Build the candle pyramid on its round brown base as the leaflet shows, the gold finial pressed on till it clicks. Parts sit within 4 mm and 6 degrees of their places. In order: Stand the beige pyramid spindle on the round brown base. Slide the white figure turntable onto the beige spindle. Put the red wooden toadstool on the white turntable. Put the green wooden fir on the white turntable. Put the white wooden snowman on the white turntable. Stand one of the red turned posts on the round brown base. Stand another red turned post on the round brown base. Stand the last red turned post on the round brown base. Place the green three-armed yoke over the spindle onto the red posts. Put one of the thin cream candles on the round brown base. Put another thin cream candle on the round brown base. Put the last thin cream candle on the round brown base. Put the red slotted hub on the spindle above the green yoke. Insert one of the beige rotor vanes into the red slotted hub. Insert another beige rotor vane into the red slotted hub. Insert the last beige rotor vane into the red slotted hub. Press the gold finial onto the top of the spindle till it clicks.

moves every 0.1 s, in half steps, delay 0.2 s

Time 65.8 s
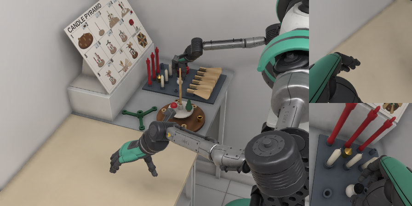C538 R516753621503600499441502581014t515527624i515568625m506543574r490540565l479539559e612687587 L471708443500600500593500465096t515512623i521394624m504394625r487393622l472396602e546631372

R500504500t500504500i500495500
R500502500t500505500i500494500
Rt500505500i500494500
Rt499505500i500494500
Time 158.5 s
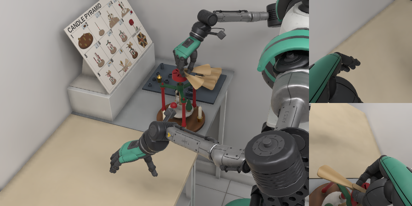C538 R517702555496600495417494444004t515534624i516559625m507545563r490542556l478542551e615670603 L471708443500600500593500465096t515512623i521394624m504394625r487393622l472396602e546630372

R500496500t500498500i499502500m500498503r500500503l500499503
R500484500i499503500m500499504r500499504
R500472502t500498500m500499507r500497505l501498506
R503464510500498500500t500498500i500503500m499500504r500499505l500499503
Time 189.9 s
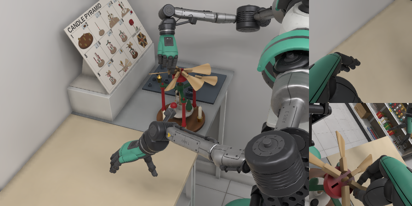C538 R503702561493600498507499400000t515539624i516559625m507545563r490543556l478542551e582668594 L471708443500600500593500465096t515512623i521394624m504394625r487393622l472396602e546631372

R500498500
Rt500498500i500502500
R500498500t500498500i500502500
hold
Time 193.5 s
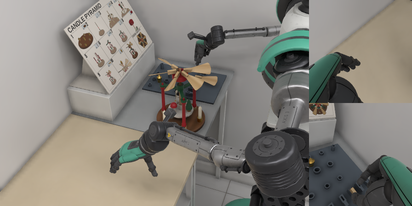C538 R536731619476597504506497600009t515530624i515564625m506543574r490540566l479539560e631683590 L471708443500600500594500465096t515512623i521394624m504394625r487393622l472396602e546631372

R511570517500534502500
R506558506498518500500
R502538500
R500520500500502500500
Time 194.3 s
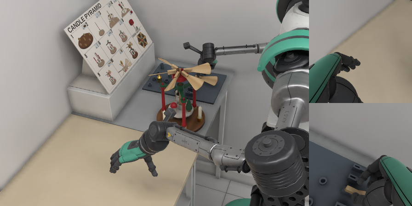C538 R540750624476597511541499591009t515530624i515564625m506543574r490540566l479539560e625690582 L471708443500600500593500465096t515512623i521394624m504394625r487393622l472396602e546630373

R502508498
R502518498502500502500
R500524500
R500522500502502500500t500503500i500498500
R500514500
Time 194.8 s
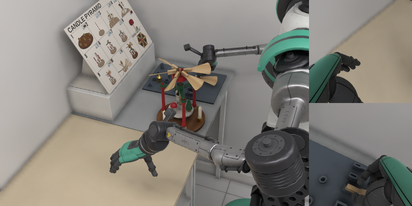C538 R540754624476596512541499591009t515530624i515564625m506543574r490540566l479539560e624691581 L471708443500600500594500465096t515512623i521394624m504394625r487393622l472396602e546630372

R500508500500500500500t501507498i501494498m500500499r500500498l500501498
R500504500t500504500i500497500m500500501r500499500l500501500
R500504500i500497501m500500501
Rt500501501i500502501r500500501l500500501
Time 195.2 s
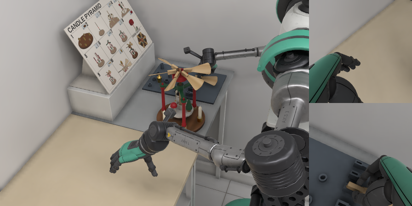C538 R540755624476596513541499591001t515536624i516560625m506543574r490540565l479540559e624691580 L471708443500600500594500465096t515512623i521394624m504394625r487393622l472396602e546630372

Rt500503500i500503500
Rt500505500
hold
Rt500501500i500499500
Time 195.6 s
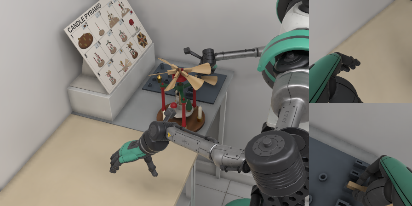C538 R540756624476596513541499591000t515538624i516562625m506544575r490540566l479540560e624691580 L471708443500600500594500465096t515512623i521394624m504394625r487393622l472396602e546630372

Rt501505498i501494499m500500498r500500499l500500499
Rt501510496i501489497m500500497r500500497l500500497
Rt502513495i502487496m500500497l501500497
Rt501513495m500500497r500500497
Rt501514495i502488496m500500497r500500497l501501498
Rm500500497l500500498
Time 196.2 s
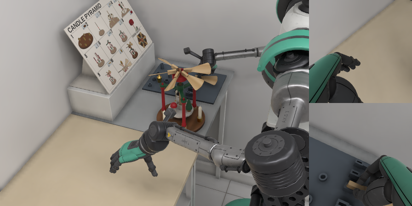C538 R540756624476596513541499591000t515539624i516559625m506544571r490540563l479540557e624691580 L471708443500600500593500465096t515512623i521394624m504394625r487393622l472396602e546630372

Rt501513495m500500497r500500497l500500498
Rm500500497r500500497l500500498
hold
Rm500500497r500501497l500501498
R502498500
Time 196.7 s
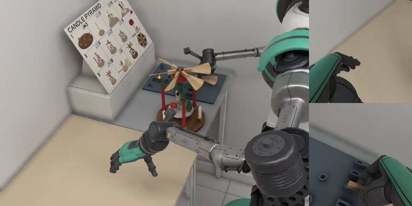C538 R540756624476596513541499591000t515539624i516559625m506544567r491540559l479540554e624691580 L471708443500600500593500465096t515512623i521394624m504394625r487393622l472396602e546630372

R502484500m500500497l500501498
R500468498500498500500m500501498r499501499e509492515
R495444488500490500500
R490426473500478500500
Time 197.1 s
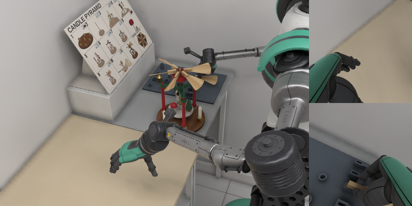C538 R540753624476596513541498591000t515540624i516559625m506544564r491541557l478541552e625690581 L471708443500600500593500465096t515512623i521394624m504394625r487393622l472396602e546631372

R481412455500460500500m500500499r500502499
R472404438500446498500e530464536
R469400430500440498500e523460542
R467398428500438498500e515460541
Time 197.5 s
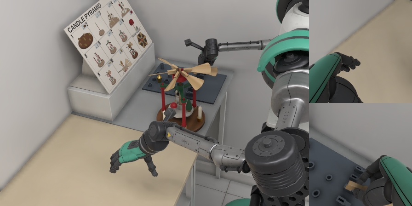C538 R537737617474596507520498598000t515540624i516559625m506545563r490542556l478541551e631685587 L471708443500600500594500465096t515512623i521394624m504394625r487393622l472396602e546631372

R465402422500434498500e505460540
R463406417500430498500
R460414413500424498500
R458420409500420498500
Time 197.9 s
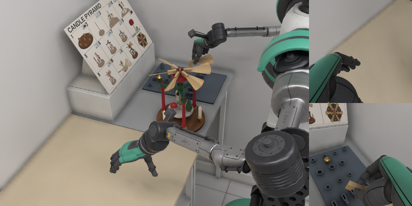C538 R529715600475597495473498596000t515540624i516559625m506545562r490543556l478541551e632677596 L471708443500600500594500465096t515512623i521394624m504394625r487393622l472396602e546631372

R456428407500420498500
R458438411500424498500
R467454430498438500500
R475472450498456500500
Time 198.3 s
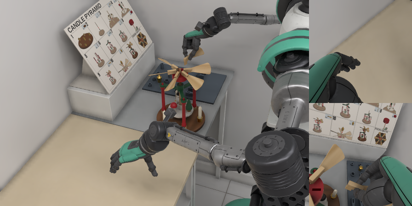C538 R520698580484597484424498566000t515540624i516559625m506545562r490543556l478541551e624672601 L471708443500600500594500465096t515512623i521394624m504394625r487393622l472396602e546631372

R486498473498476500500
R493516489498490502500
R498514498
hold
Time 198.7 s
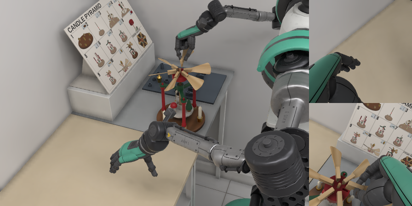C538 R516695571489597479409499542000t515540624i516559625m506545562r490543556l478541551e620672601 L471708443500600500593500465096t515512623i521394624m504394625r487393622l472396602e546631372

R500500500
hold
hold
R502504500502504506500
R504508498505510510500
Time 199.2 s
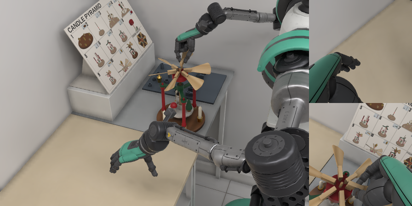C538 R516696570489597479409499542000t515540624i516559625m506545562r490543556l478541551e621672601 L471708443500600500593500465096t515512623i521394624m504394625r487393622l472396602e546631372

R504510498505508510500
R502510498
R500510500
R500512500
